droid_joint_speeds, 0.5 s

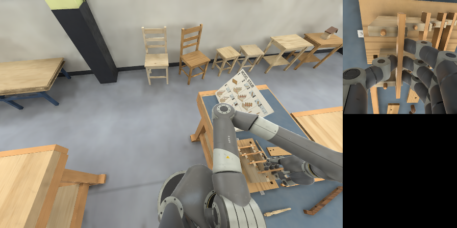R joints -35 96 -103 135 35 140 161, 395 -170 188, 8 7 -99, 68 72 11, 2, tips 0 -15 175, 30 10 178, 0 11 177, -30 11 178. Torso joints 871. Base. Camera -5 200 867, 42 33 -84, 62 -78 0

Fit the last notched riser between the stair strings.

[0.00, 0.02, 0.02, 0.00, 0.02, 0.00, 0.00, 1.00, 0.000, 0.000, 0.000, 0.000, 0.000, 0.000, 0.000, 0.000, 0.000, 0.000, 0.000, 0.000, 0.000, 0.000, 0.000, 0.000]
